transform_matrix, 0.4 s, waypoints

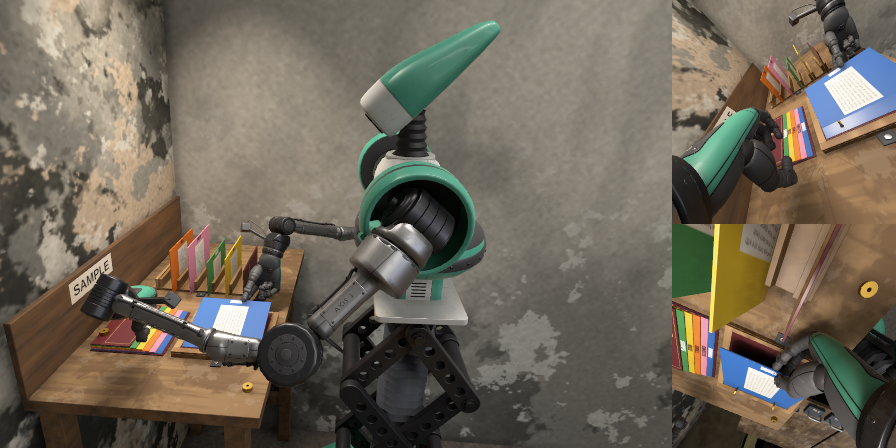R 384 -57 915, 30 90 -32, -2 -33 -94, 3, tips 15 37 125, 26 55 125, 5 56 125, -10 43 56, -22 42 51. L 544 136 949, 5 -26 -96, -15 95 -26, 17, tips 17 -25 106, 17 -70 108, 6 -43 75, -10 -40 66, -21 -39 60. Base. Camera 144 908 1500, 2 -94 -35, -100 -4 6
right matrix: 0.955 -0.020 0.297 0.384 -0.287 -0.333 0.898 -0.057 0.081 -0.943 -0.323 0.915; gripper: 0.003; thumb: 0.015 0.037 0.125; index: 0.026 0.055 0.125; middle: 0.005 0.056 0.125; ring: -0.010 0.043 0.056; little: -0.022 0.042 0.051
left matrix: -0.988 -0.149 0.045 0.544 -0.156 0.953 -0.259 0.136 -0.005 -0.263 -0.965 0.949; gripper: 0.017; thumb: 0.017 -0.025 0.106; index: 0.017 -0.070 0.108; middle: 0.006 -0.043 0.075; ring: -0.010 -0.040 0.066; little: -0.021 -0.039 0.060
base: 0.000 0.000 0.000

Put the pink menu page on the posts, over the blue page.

right matrix: 0.960 0.027 0.280 0.383 -0.243 -0.419 0.875 -0.076 0.140 -0.908 -0.396 0.934; gripper: 0.022; thumb: 0.015 0.028 0.125; index: 0.024 0.065 0.125; middle: 0.006 0.065 0.125; ring: -0.010 0.041 0.063; little: -0.022 0.040 0.056
left matrix: -0.988 -0.149 0.045 0.544 -0.156 0.953 -0.259 0.136 -0.004 -0.262 -0.965 0.949; thumb: 0.017 -0.024 0.106; ring: -0.010 -0.041 0.066
